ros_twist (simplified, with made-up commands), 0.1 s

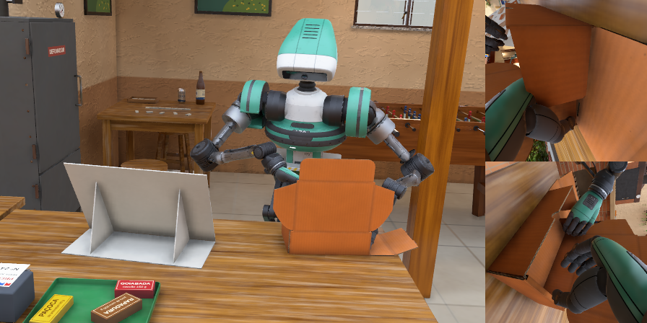R 514 54 884, 60 14 -79, -23 97 -1, 38, tips 15 21 124, 21 73 125, 4 73 126, -12 74 122, -27 75 109. L 526 283 801, 73 18 -66, -15 98 9, 0, tips 15 -40 123, 19 -56 125, 4 -53 123, -13 -52 122, -28 -54 109. Base. Camera 2089 284 1461, -93 -24 -26, -26 96 4

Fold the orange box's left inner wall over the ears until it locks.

right_twist: {linear: {x: -0.004, y: 0.070, z: 0.010}, angular: {x: -0.09, y: 0.68, z: -0.19}}
right_gripper: {position: 0.043}
right_thumb: {thumb_x: 0.000, thumb_y: 0.000, thumb_z: 0.000}
right_index: {index_x: 0.000, index_y: 0.000, index_z: 0.000}
right_middle: {middle_x: 0.000, middle_y: 0.000, middle_z: 0.000}
right_ring: {ring_x: 0.000, ring_y: 0.000, ring_z: 0.000}
right_little: {little_x: 0.000, little_y: 0.000, little_z: 0.000}
left_twist: {linear: {x: -0.016, y: -0.005, z: 0.036}, angular: {x: 0.00, y: 0.00, z: 0.00}}
left_gripper: {position: 0.000}
left_thumb: {thumb_x: 0.000, thumb_y: 0.000, thumb_z: 0.000}
left_index: {index_x: -0.001, index_y: -0.012, index_z: 0.005}
left_middle: {middle_x: 0.000, middle_y: 0.000, middle_z: 0.000}
left_ring: {ring_x: 0.000, ring_y: -0.009, ring_z: 0.000}
left_little: {little_x: -0.002, little_y: -0.013, little_z: 0.000}
cmd_vel: {linear: {x: 0.000, y: 0.000}, angular: {z: 0.00}}
